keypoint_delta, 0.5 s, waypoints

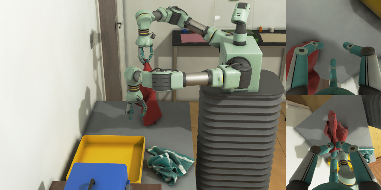R -8 751 1933, 1 100 0, 41 0 -91, 4, tips 0 -5 147, 9 6 147, -11 8 146. L -68 991 1747, 0 100 0, -58 0 -81, 59, tips 0 38 146, 32 -19 147, -32 -19 147. Base. Camera 1891, -1 45 89, 100 2 0

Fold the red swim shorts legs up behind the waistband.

R502475505482501526516500470t500529478i464478467m533480471 L500492488499504508505497515t500500500i500500500m499500500 B500500500
